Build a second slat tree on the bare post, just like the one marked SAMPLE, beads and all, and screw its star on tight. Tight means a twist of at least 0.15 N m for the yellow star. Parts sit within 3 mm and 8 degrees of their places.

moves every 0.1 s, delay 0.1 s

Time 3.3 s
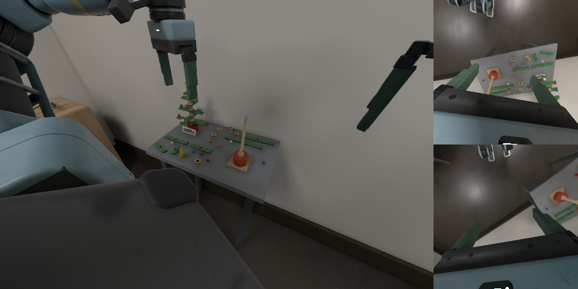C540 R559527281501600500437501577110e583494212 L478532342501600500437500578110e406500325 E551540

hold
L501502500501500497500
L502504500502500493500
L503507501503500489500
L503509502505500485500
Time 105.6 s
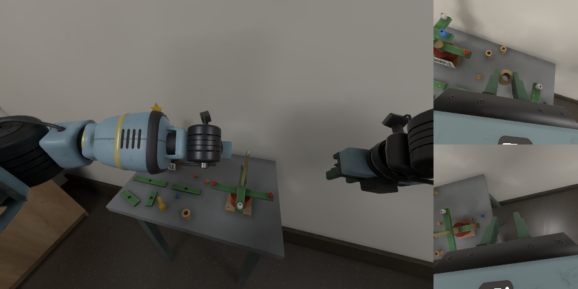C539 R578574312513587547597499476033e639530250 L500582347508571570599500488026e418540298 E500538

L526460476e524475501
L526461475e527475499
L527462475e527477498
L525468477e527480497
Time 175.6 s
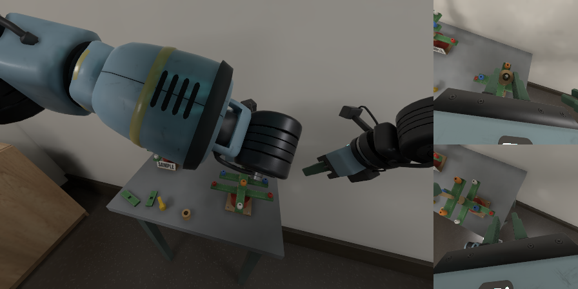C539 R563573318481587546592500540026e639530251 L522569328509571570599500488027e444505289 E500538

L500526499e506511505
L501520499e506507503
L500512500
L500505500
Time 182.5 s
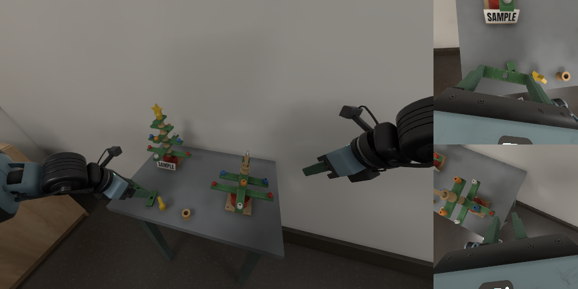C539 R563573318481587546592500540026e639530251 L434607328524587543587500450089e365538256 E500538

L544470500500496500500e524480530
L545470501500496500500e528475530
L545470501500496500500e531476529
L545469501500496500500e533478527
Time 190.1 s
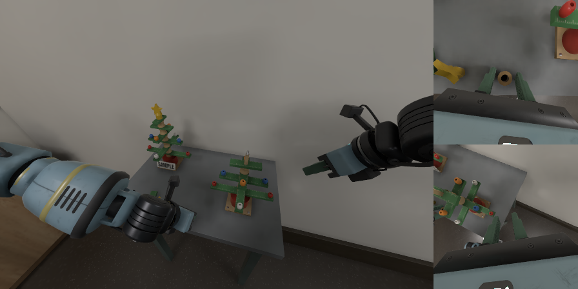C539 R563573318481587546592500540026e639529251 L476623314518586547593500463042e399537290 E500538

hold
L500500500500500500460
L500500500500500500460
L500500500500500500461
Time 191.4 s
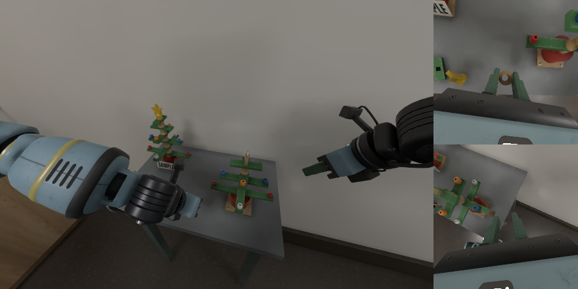C539 R563573318481587546592500540026e639529251 L484603317519587546593500463027e404523289 E500538

L525456513e519471498
L525458513
L524456513
L524457512
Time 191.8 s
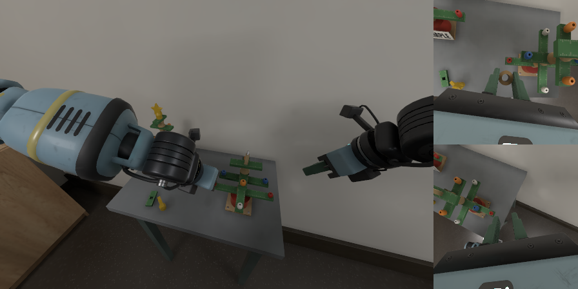C539 R563573318481587546592500540026e639529251 L493586322519587546593500462027e410514289 E500538

L526458509
L529459506e526480497
L533461504
L535464503
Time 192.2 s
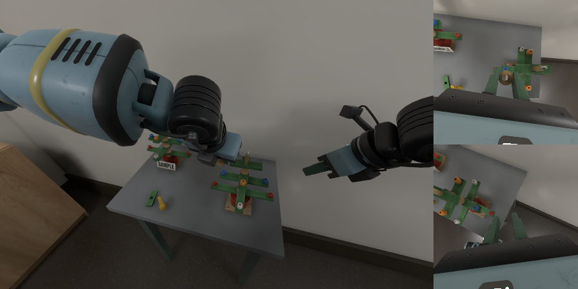C539 R563573318481587546592500540026e639529251 L506568326519587546593500462027e419506287 E500538

L534471503
L531479503
L523493501
L514504500
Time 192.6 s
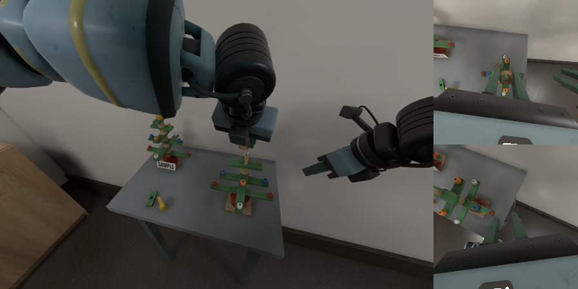C539 R563573318481587546592500540026e639529251 L521557327519587546593500462027e435502287 E500538

L506505501
L501502501
hold
hold
L499504500
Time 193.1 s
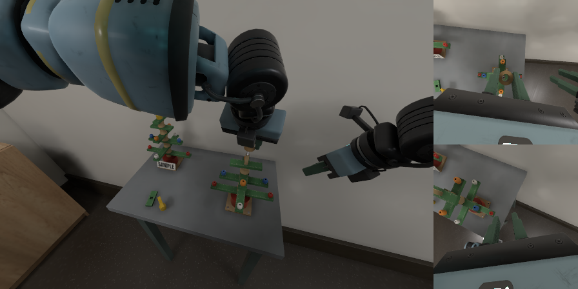C539 R563573318481587546592500540026e639529251 L522558327519587546593500462027e437503288 E500538

L499509500
L499511500
L500511500
L500509500
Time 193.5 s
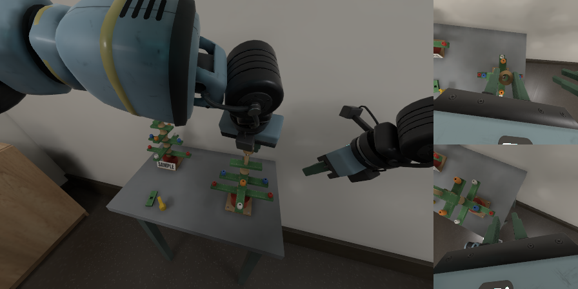C539 R563573318481587546592500540026e639529251 L522562327519587546593500462027e436504289 E500538

L500507500
L500506500e501500500
L500508500e502500500
L500512499
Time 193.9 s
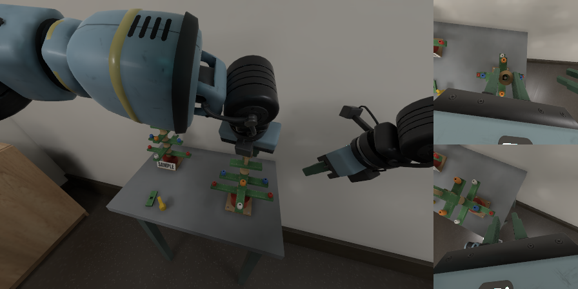C539 R563573318481587546592500540026e639529251 L522565327519587546593500462027e437505289 E500538

L500516499499500500500
L500514500
L500509500
L500505500
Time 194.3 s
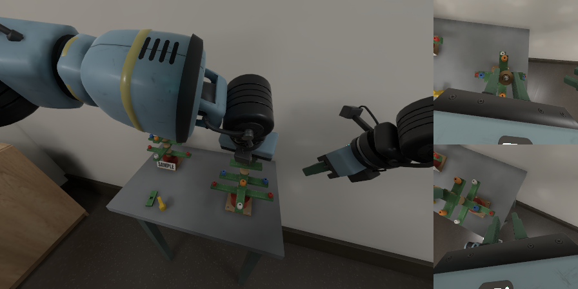C539 R563573318481587546592500540026e639529251 L522570327519587546593499462027e437507290 E500538

hold
hold
hold
L500500500500500500511
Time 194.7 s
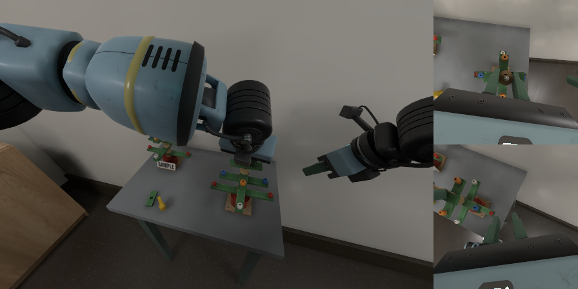C539 R563573318481587546592500540026e639529251 L522572327519587546593499462027e437508291 E500538

hold
hold
hold
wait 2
L496489495
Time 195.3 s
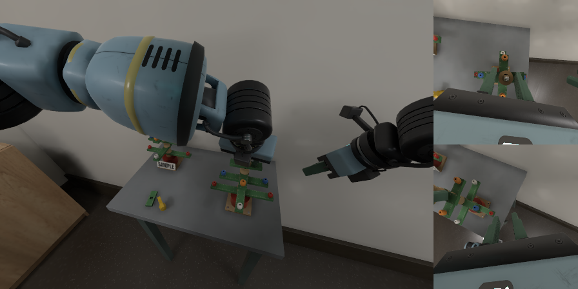C539 R563573318481587546592500540026e639529251 L522572327519587546593499462038e437508291 E500538

L491480491
L483482490
L475492491
L465507495497498501500e470498495
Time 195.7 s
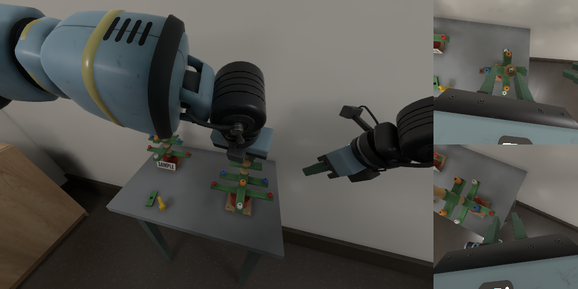C539 R563573318481587546592500540026e639529251 L515565323519587546593499462038e429504288 E500538

L457519499495496502500
R500500500 L455527502493494503500
L455531504491493503500
L455531505489492503500
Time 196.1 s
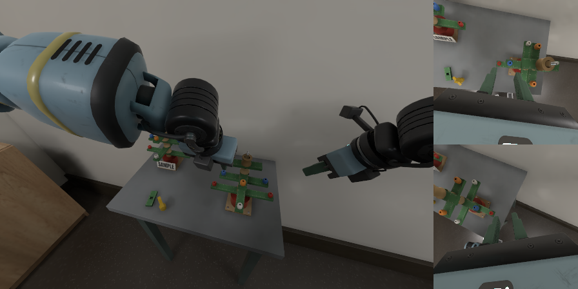C539 R563573318481587546592500540026e639529251 L498574323514591540595499469038e419506287 E500538

L454530506489492504500e473516498
L453528507489492504500e474514496
L452526507488492503500
L452526505488492502500
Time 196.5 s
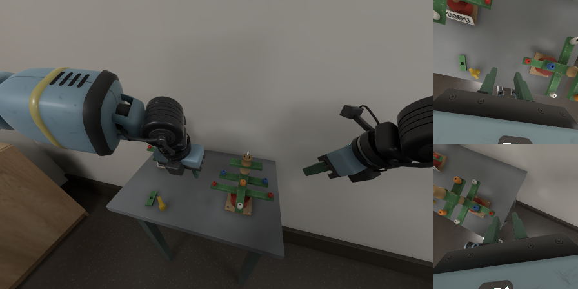C539 R563573318481587546592500540026e639529251 L477587325505597524598500481038e406514287 E500538

L452526504489492502500
L452526503490492502500
L454527502491493501500e477514490
L456529501492494501500
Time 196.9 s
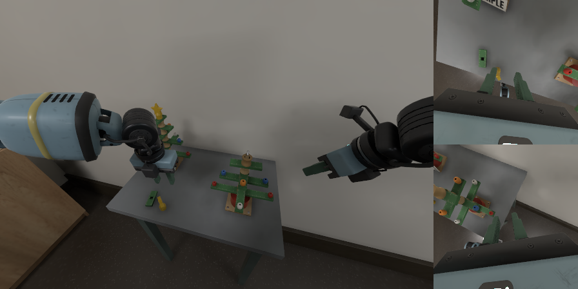C539 R563573318481587546592500540026e639529251 L456599327501600508600499493038e394523283 E500538

L461530501493495501500
L473528501496497500500
L485522501499499500500
L494513501
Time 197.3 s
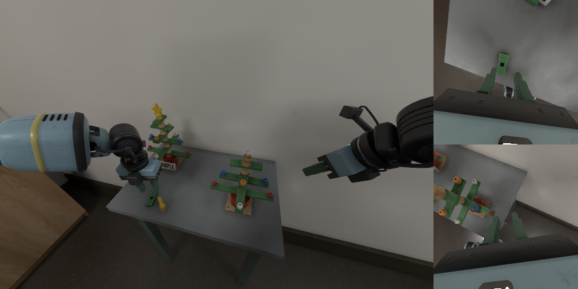C539 R563573318481587546592500540026e639529251 L441612327501600500600499499038e386530280 E500538

hold
hold
hold
L500509499
L499518499
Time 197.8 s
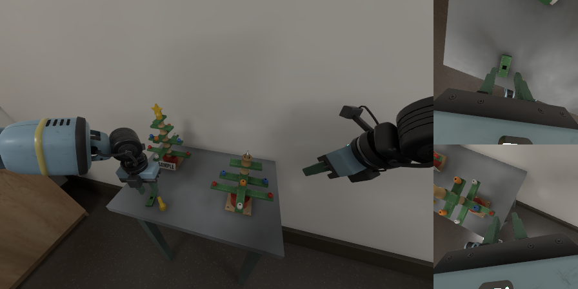C539 R563573318481587546592500540026e639529251 L440614328501600500600499499038e386532280 E500538

L499520499
L499517500
L500512500
L500508500
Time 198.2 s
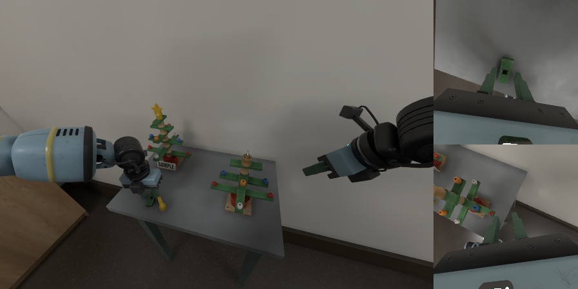C539 R563573318481587546592500540026e639529251 L440623327500600500600500499038e387536282 E500538

hold
hold
L500500500500500500462
hold
